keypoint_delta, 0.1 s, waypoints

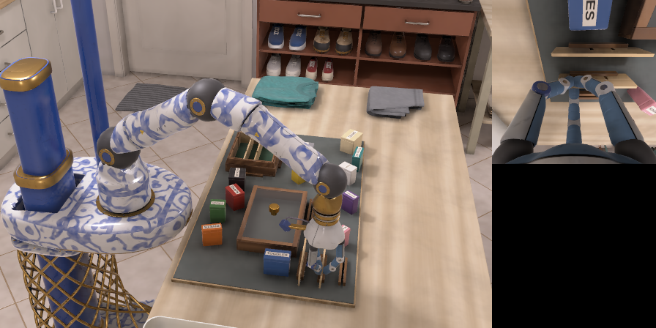R 179 985 1045, -1 100 0, 65 0 76, 0, tips 0 -6 146, 5 3 146, -9 6 147. Base. Camera 1038, 0 55 83, 100 0 0

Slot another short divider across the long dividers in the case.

R499500501487499480517499515t500519487i474485478m528483477 B500500500
